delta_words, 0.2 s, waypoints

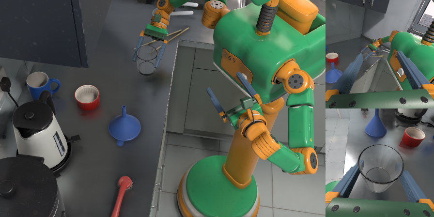R -13 1172 1129, -30 53 -79, -94 -1 35, 77. L 208 870 760, -31 14 94, 87 -36 34, 80. Camera 2071, 3 79 61, 100 -4 0

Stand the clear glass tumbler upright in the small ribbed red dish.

R left 38 up 13 near 25 cw 8 close 10 L right 0
